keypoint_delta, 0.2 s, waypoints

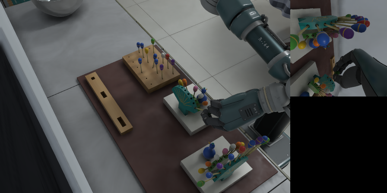R 170 568 390, -45 64 62, -75 10 -65, 4, tips 15 37 124, 23 55 125, 6 57 125, -10 43 56, -22 41 51. Base. Camera 1585, 0 79 62, 100 0 0

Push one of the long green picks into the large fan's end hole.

R500503501495498497501498503t500515494i499496499m499490495r500500500l501499501 B500500500
